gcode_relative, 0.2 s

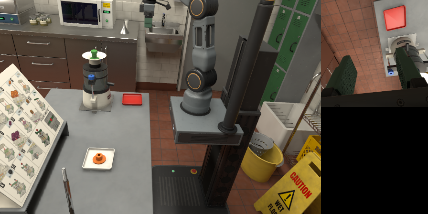R 320 -299 1248, -1 0 -100, 0 100 0, 62. Base. Camera 356 991 1555, -10 -84 -54, -99 6 9

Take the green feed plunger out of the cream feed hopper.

G91 G1 X39.2 Y25.2 Z-10.4 A0.1 B-0.1 C0.0 S49.8
